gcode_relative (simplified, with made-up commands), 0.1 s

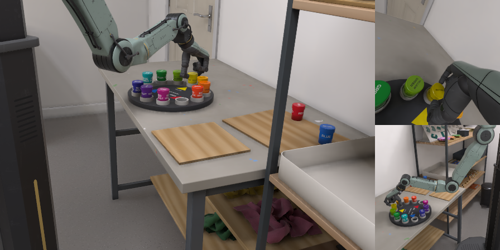R 748 -22 857, 0 0 -100, 97 -23 0, 32, tips 21 21 130, 22 92 132, 8 53 84, -13 49 76. Base. Camera -564 -766 1273, 80 46 -39, 51 -86 3

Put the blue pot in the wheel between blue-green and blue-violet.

G91 G1 X-2.2 Y-3.5 Z6.3 A0.0 B0.0 C0.0 S31.2
